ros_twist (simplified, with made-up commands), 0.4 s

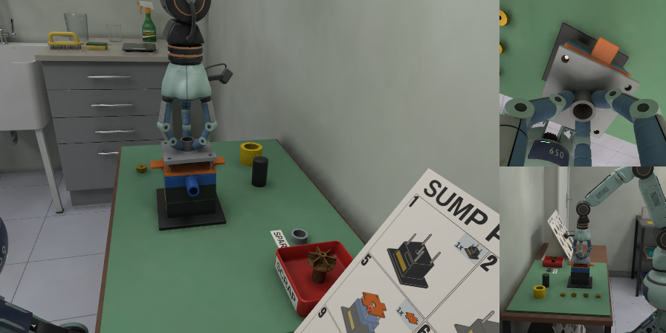R 398 39 163, 0 1 -100, -7 -100 -1, 22, tips 0 -19 146, 17 10 146, -16 9 146. Base. Camera 331 -611 435, 26 86 -45, 96 -26 6

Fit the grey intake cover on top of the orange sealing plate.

twist: {linear: {x: -0.001, y: -0.001, z: -0.016}, angular: {x: 0.00, y: 0.00, z: 0.00}}
gripper: {position: 0.007}
thumb: {thumb_x: 0.000, thumb_y: 0.000, thumb_z: 0.000}
index: {index_x: 0.000, index_y: 0.000, index_z: 0.000}
middle: {middle_x: 0.000, middle_y: 0.000, middle_z: 0.000}
cmd_vel: {linear: {x: 0.000, y: 0.000}, angular: {z: 0.000}}
